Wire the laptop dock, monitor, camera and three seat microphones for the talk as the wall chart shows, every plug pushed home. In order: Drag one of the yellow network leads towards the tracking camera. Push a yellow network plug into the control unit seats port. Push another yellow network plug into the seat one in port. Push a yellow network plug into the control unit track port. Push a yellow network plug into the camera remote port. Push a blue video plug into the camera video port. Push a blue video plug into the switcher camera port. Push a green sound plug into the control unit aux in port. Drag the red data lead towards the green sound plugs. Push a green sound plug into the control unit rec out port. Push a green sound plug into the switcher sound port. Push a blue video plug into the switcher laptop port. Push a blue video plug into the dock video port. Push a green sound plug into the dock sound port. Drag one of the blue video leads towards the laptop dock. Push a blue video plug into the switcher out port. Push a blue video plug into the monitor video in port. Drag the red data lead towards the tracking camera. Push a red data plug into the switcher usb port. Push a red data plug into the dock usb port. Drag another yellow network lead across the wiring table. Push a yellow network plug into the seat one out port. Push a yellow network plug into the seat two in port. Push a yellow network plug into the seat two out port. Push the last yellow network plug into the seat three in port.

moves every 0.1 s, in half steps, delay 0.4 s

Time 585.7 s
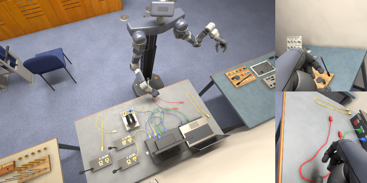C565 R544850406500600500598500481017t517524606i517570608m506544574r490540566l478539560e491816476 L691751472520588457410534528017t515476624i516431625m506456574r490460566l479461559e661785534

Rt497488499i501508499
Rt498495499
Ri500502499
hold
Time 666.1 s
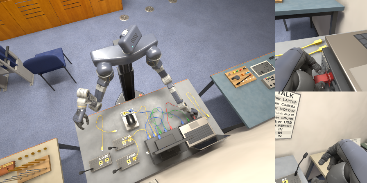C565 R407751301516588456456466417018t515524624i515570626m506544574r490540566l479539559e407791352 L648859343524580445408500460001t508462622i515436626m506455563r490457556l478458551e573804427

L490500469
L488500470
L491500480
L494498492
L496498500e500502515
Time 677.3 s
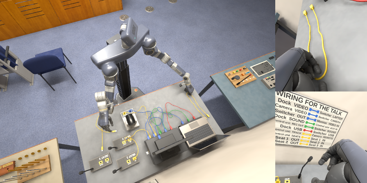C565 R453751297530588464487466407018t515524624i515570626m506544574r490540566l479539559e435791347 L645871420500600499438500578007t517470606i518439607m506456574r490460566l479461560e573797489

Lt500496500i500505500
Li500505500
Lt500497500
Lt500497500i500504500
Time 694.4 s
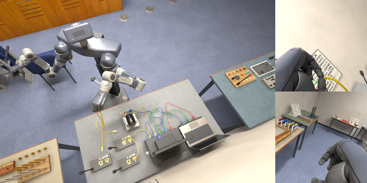C565 R254751398483588456413466465018t515524624i515570626m506544574r490540566l479539559e288791439 L435717317486583445533556576000t518462607i519449608m507455563r490457556l478459551e503745381

hold
hold
hold
hold
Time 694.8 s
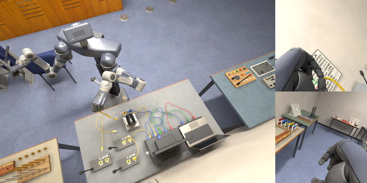C565 R254751398483588456413466465018t515524624i515570626m506544574r490540566l479539559e288791439 L435717317486583445533556576000t518462607i519449608m507455563r490457556l478459551e503745381

hold
hold
hold
hold
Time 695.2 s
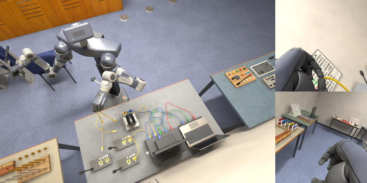C565 R254751398483588456413466465018t515524624i515570626m506544574r490540566l479539559e288791439 L435717317486583445533556576000t518462607i519449608m507455563r490457556l478459551e503745381

hold
hold
hold
hold
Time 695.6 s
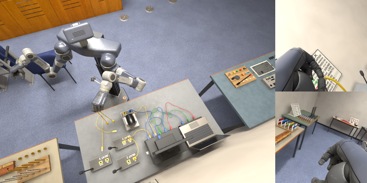C565 R254751398483588456413466465018t515524624i515570626m506544574r490540566l479539559e288791439 L435717317486583445533556576000t518462607i519449608m507455563r490457556l478459551e503745381

hold
hold
hold
hold
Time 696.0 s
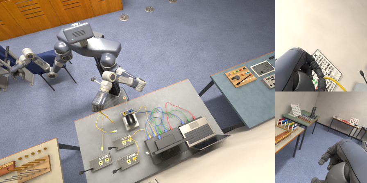C565 R254751398483588456413466465018t515524624i515570626m506544574r490540566l479539559e288791439 L435717317486583445533556576000t518462607i519449608m507455563r490457556l478459551e503745381

hold
hold
hold
hold
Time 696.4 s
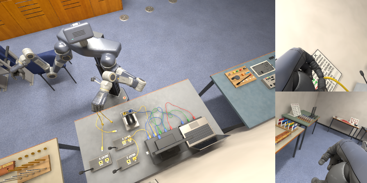C565 R254751398483588456413466465018t515524624i515570626m506544574r490540566l479539559e288791439 L435717317486583445533556576000t518462607i519449608m507455563r490457556l478459551e503745381

hold
hold
hold
hold
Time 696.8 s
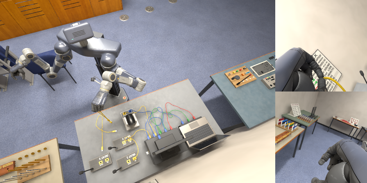C565 R254751398483588456413466465018t515524624i515570626m506544574r490540566l479539559e288791439 L435717317486583445533556576000t518462607i519449608m507455563r490457556l478459551e503745381

hold
hold
hold
hold
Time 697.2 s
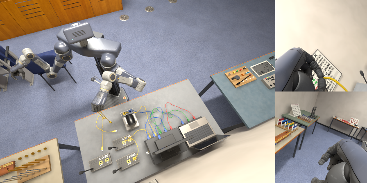C565 R254751398483588456413466465018t515524624i515570626m506544574r490540566l479539559e288791439 L435717317486583445533556576000t518462607i519449608m507455563r490457556l478459551e503745381

hold
hold
hold
hold
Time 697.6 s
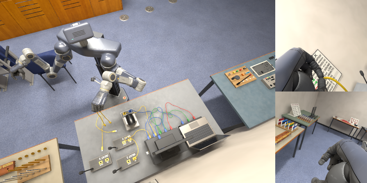C565 R254751398483588456413466465018t515524624i515570626m506544574r490540566l479539559e288791439 L435717317486583445533556576000t518462607i519449608m507455563r490457556l478459551e503745381

hold
hold
hold
hold
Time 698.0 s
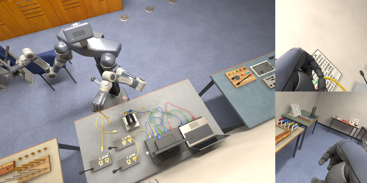C565 R254751398483588456413466465018t515524624i515570626m506544574r490540566l479539559e288791439 L435717317486583445533556576000t518462607i519449608m507455563r490457556l478459551e503745381

hold
hold
hold
hold
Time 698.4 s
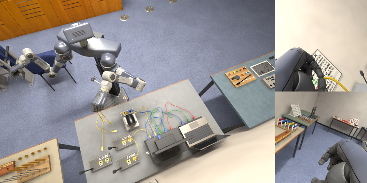C565 R254751398483588456413466465018t515524624i515570626m506544574r490540566l479539559e288791439 L435717317486583445533556576000t518462607i519449608m507455563r490457556l478459551e503745381

L473506492502494501500
L445514481504488500500
L427518473506484501500
L419520469508482502500
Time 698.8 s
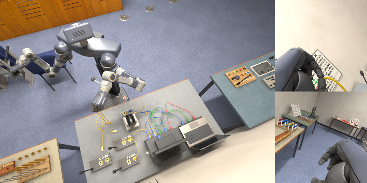C565 R254751398483588456413466465018t515524624i515570626m506544574r490540566l479539559e288791439 L435717317486583445533556576000t518462607i519449608m507455563r490457556l478459551e503745381

L415520470508482502500e438450443
L417520470508482502500e425464439
L419522469506482501500
L419524469506482501500
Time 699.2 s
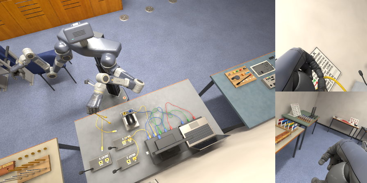C565 R254751398483588456413466465018t515524624i515570626m506544574r490540566l479539559e288791439 L426720313490584447527553580000t518462607i519449608m507455563r490457556l478459551e498740374

L426528466508482502500
L432538462508482502500
L449548459508482502500
L465556457506482501500e449512481
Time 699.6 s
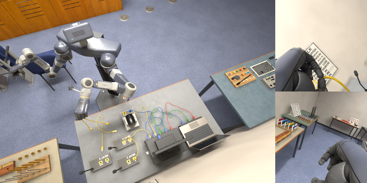C565 R254751398483588456413466465018t515524624i515570626m506544574r490540566l479539559e288791439 L407725306496588452515548586000t518462607i519449608m507455563r490457556l478459551e482731362

L483562457506484501500e457522484
L491566458506486501500e465538486
L493568457505486503500e466536489
L493566457505486503500
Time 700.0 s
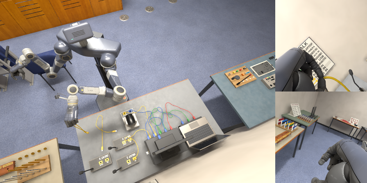C565 R254751398483588456413466465018t515524624i515570626m506544574r490540566l479539559e288791439 L392735296502591458501542591000t518462607i519449608m507455563r490457556l478459551e462730353

L493564457506486501500
L491566458506486501500
L491568458504486500500
L493568462506486501500
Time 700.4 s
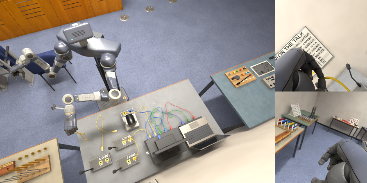C565 R254751399483588456413466465018t515524624i515570626m506544574r490540566l479539559e288791439 L389748288506593463491538592000t518462607i519449608m507455563r490457556l478459551e457736351

L490572473505488503500e463526498
L488574488505490503500e465528499
L484576510505494503500e475534502
L482576529507496503500e488534503
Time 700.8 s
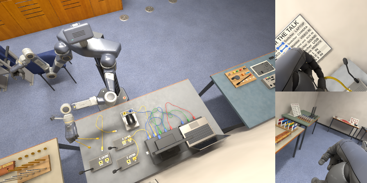C565 R254751398483588456413466465018t515524624i515570626m506544574r490540566l479539559e287791439 L387763278510594468481533592000t518462607i519449608m507455563r490457556l478459551e448742349

L481572546507498503500
L482570553505500503500
L482568553505500503500
L482570553507500503500
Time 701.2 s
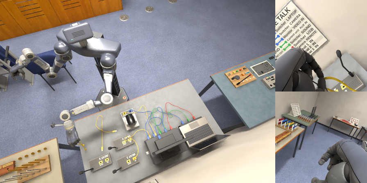C565 R254751398484588456413466465018t515524624i515570626m506544574r490540566l479539559e288791439 L384779275511596474474528592000t518462607i519449608m507455563r490457556l478459551e442749349

L479570554507500503500e491534509
L479570554507500503500
L481568555507500503500
L481568555505500503500
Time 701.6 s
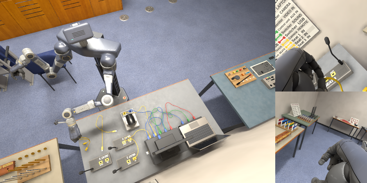C565 R254751399484588456413466465018t515524624i515570626m506544574r490540566l479539559e288791439 L379795285509597478472523593000t518462607i519449608m507455563r490457556l478459551e441757350

L480568553506500501500
L479568554508500502500e483530512
L480570557507500503500e485530513
L479570561507500503500
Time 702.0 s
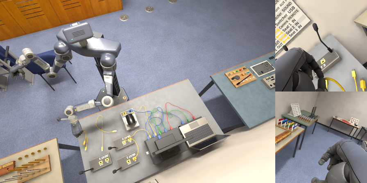C565 R254751399483588456413466465018t515524624i515570626m506544574r490540566l479539559e288791439 L374811297506598483472518594000t518462607i519449608m507455563r490457556l478459551e440765353

L478572562507500503500
L477572564507500503500
L477570564509500504500e477532522
L477570564509500504500e477528522
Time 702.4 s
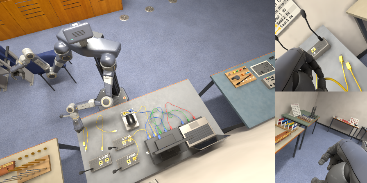C565 R254751399484588456413466465018t515524624i515570626m506544574r490540566l479539559e288791439 L369826309505599488472513595000t518462607i519449608m507455563r490457556l478459551e437773356

L478570562507500503500e476530524
L479572561507500503500e474532528
L482576549e473530529
L487578538504500502500e472526527
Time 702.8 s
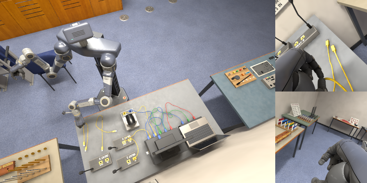C565 R254751399484588456413466465018t515524624i515570626m506544574r490540566l479539559e288791439 L364842323503600494471506596000t518462607i519449608m507455563r490457556l478459551e433781361

L492568527
L497552516
L500530509
hold
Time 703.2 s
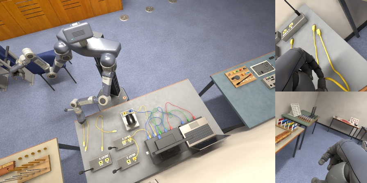C565 R254751399483588456413466465018t515524624i515570626m506544574r490540566l479539559e288791439 L359858335501600499471501596000t518462607i519449608m507455563r490457556l478459551e427788367

hold
hold
hold
hold
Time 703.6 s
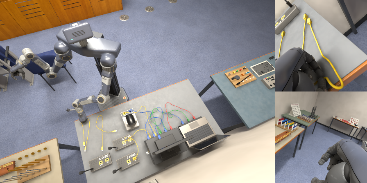C565 R254751399484588456413466465018t515524624i515570626m506544574r490540566l479539559e288791439 L357870339500600500471500596000t518462607i519449608m507455563r490457556l478459551e423792371

L503498499
hold
hold
hold
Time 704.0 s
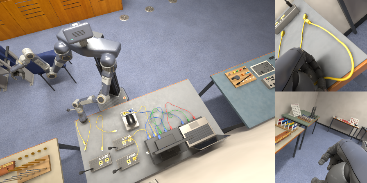C565 R254751399483588456413466465018t515524624i515570626m506544574r490540566l479539559e288791439 L357870340500600500471500596000t518462607i519449608m507455563r490457556l478459551e423792371

Lt501492495i502507495m500500501r499500501
Lt500500498i500497498m500499503r499500503l500501501
Lt500509500i498486499m500501506r500502508l501502505
Lt499514501i497482500m500502509r500501506l501502508
Lt499513502i497485501m499501508
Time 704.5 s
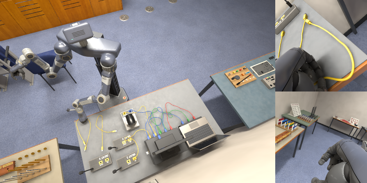C565 R254751399484588456413466465018t515524624i515570626m506544574r490540566l479539559e288791439 L357870339500600500471500596000t518462607i519449608m507455563r490457556l478459551e423792371

Lm499500506r500500502
Lt499502499i499498500r500500502
Lt500500499m500500501
hold
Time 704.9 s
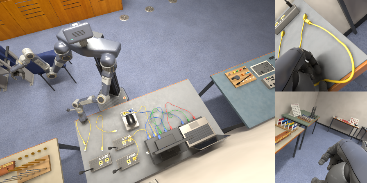C565 R254751399484588456413466465018t515524624i515570626m506544574r490540566l479539559e288791439 L357870339500600500471500596011t517472607i518434607m507457570r490459563l479461557e423792371

Lr500501501
hold
Lr500501501
L504484502
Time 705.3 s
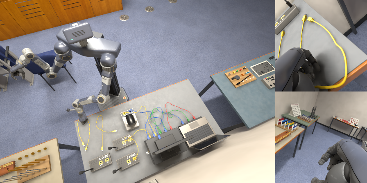C565 R254751399484588456413466465018t515524624i515570626m506544574r490540566l479539559e288791439 L357870339500600500471500596018t517476607i517430608m506456574r490459565l479461559e423792371

L504460502
L502440501
L502432501e512478479
L502432501e507476479
L504440502e506482483
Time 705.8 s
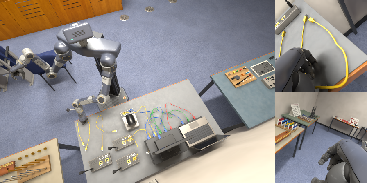C565 R254751399484588456413466465018t515524624i515570626m506544574r490540566l479539559e288791439 L357868339500600500471500596017t517476607i517430608m506456574r490460566l479461559e424792370

L501458503e502488490
L502482501
hold
hold
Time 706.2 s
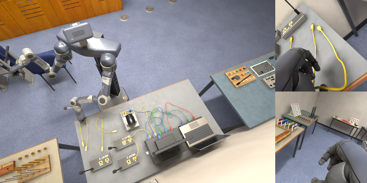C565 R254751399484588456413466465018t515524624i515570626m506544574r490540566l479539559e288791439 L357854339500600500471500596017t517476607i517430608m506456574r490460566l479461559e427788366

hold
hold
hold
hold
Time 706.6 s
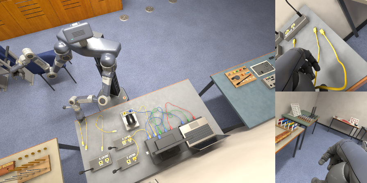C565 R254751399484588456413466465018t515524624i515570626m506544574r490540566l479539559e288791439 L357850339500600500471500596017t517476607i517430608m506456574r490460566l479461559e427786365

L503500503
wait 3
Lt500501501i500499502
Lt501506508i499492510
Lt501518517i498479517
Lt500529516i499472514
Lt500529508i500478506
Lt498519500i501486499
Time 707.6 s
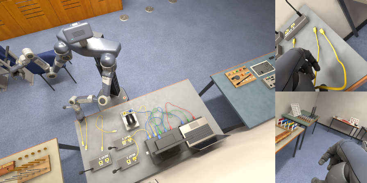C565 R254751399484588456413466465018t515524624i515570626m506544574r490540566l479539559e288791439 L357850340500600500471500596018t517476607i517430608m506456574r490460566l479461559e427786365

Lt497509498
Lt498503499i500497499
hold
hold
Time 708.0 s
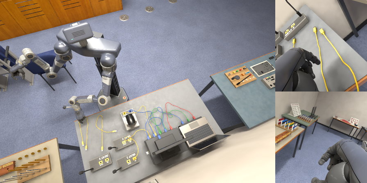C565 R254751399484588456413466465018t515524624i515570626m506544574r490540566l479539559e288791439 L357850340500600500471500596060t517504625i515400625m506456574r490460566l479461559e427786365

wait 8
L501474503t500492501i500508501
L498448508t500489501i500511501
L499422513t500486501i500512501e498474481
L497404516t500489496i500513491e495466478
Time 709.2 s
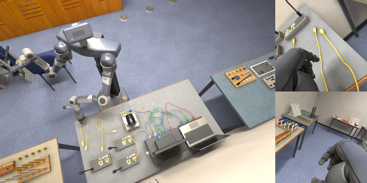C565 R254751399484588456413466465018t515524624i515570626m506544574r490540566l479539559e288791439 L357850340500600500471500596071t515512623i515395624m506456574r490460566l479461559e427786365

L493392515502502501500t500489490i500513486e492462479
L495390511504504502500t500487483i500512483e488458479
L504400495502502501500t500490486i501510490e495458478
L514414480498498499500t501488491i502511496e500462480
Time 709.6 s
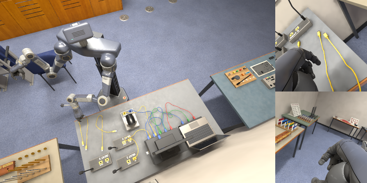C565 R254751399483588456413466465018t515524624i515570626m506544574r490540566l479539559e288791439 L357838341500600500471500596052t515499624i515407625m506456574r490460566l479461559e427784363

L513432482t501489497i501510500e498468486
L508450493498498499500t501489499i500505500
L504474500t501492500i501505500
Lt499504500i500502499
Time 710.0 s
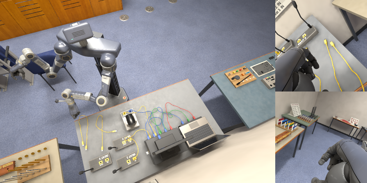C565 R254751399484588456413466465018t515524624i515570626m506544574r490540566l479539559e288791439 L356815342499600501473499596029t516484608i516424608m506456574r490460566l479461559e426775358

Lt500502499i501506498m500500498r500500498l500500499
Lt500500499i500502500m501500500r500500501l500500501
Lt501497500m500500501r500500501
L504498502t501496500m500500501r500500501l500500501 B501503500
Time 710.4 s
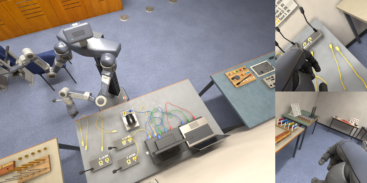C565 R254751399483588456413466465018t515524624i515570626m506544574r490540566l479539559e288791439 L357807340500600500471500596012t517472607i517433608m506456574r490460566l479461559e426770356

Lt500499499i500503499l500500499 B504512500
Lt500495498i501506497m500500497r500500497l500500497 B507525500
Lt500499500i500501500m499500500r500500499l501500500 B511538500
Li499498501m500500501r500500501 B514548501
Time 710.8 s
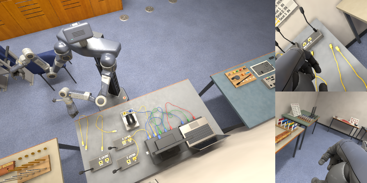C565 R254751399484588456413466465018t515524624i515570626m506544574r490540566l479539559e288791439 L357807340500600500471500596012t517473606i518435608m506457574r490460566l479461560e426770356

B516555501
Lr500500501 B517558501
Li500499500 B518559500
B517556500
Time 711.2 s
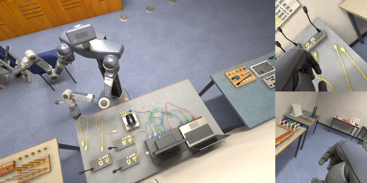C565 R263751392484588456413467465018t515524624i515570626m506544574r490540566l479539559e296791433 L367806333500600499471501596007t517470605i518438607m506457573r490460565l479461559e435770350

B515551500
B513543501
B510532501
B506520501
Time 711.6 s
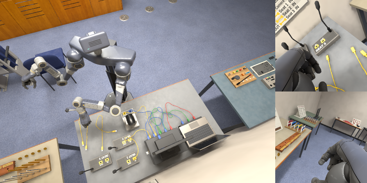C565 R287751376483588456413466465018t515524624i515570626m506544574r490540566l479539559e318791418 L390807317500600500471500596010t517471606i518436608m506457574r490460566l479461560e456770336

hold
hold
hold
hold
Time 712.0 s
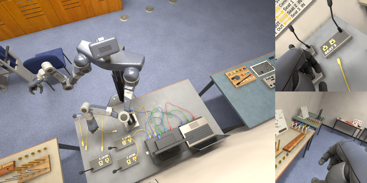C565 R302751365483588456413466464018t515524624i515570626m506544574r490540566l479539559e334791406 L406807306499600500471500596010t517471606i518435608m506457574r490460566l479461560e472770324

hold
hold
hold
hold
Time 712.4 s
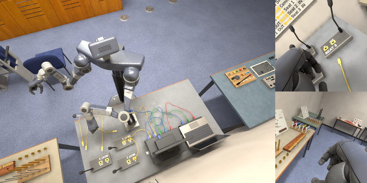C565 R301751366484588456413466465018t515524624i515570626m506544574r490540566l479539559e336791406 L405806307500600499471501596010t517471606i518435608m506457574r490460566l479461560e474770323

hold
hold
L502500501
R504504500e501508498 L504506500e500508500
